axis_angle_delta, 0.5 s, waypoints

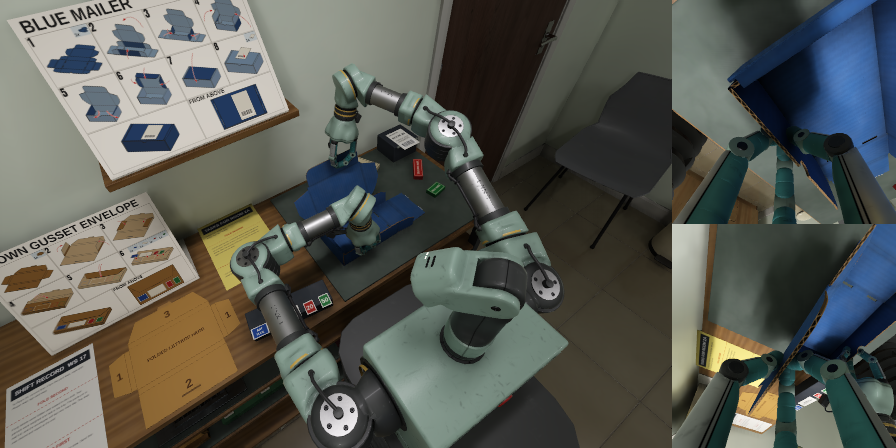R 630 -132 227, 0 23 -97, -100 3 1, 0, tips 0 -8 147, 6 5 145, -3 6 145. L 426 -98 53, 9 -17 -98, 100 4 8, 0, tips 0 10 146, 4 -2 146, -5 -2 146. Base. Camera -42 234 862, 57 -29 -77, -52 -85 -6

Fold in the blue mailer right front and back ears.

right position: -5.5 -0.2 1.1; rotation: 0.12 -0.98 0.18 0.3; gripper: 3.9; thumb: 0.1 3.0 -2.1; index: -3.3 -2.1 -3.3; middle: 3.1 -2.2 -3.3
left position: 0.0 0.0 -0.5; rotation: 0.54 0.84 0.01 0.4; gripper: 4.4; thumb: 0.0 -3.0 -2.2; index: -3.6 2.0 -3.8; middle: 3.4 1.9 -3.6
base: 0.0 0.0 0.0
